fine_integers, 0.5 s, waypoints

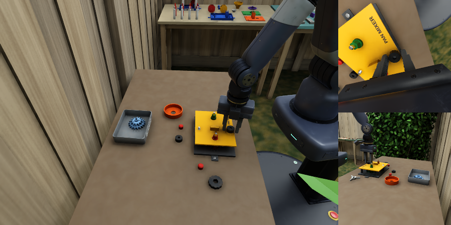R 378 17 60, 0 0 -100, -90 44 0, 34. Base. Camera 671 557 617, -10 -76 -64, -99 14 -2
37831,1657,6008,16667,-26628,19,3397,0,0,0

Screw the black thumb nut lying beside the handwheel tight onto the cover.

37863,1651,6037,27696,-14797,-2,3396,-12,-6,-2
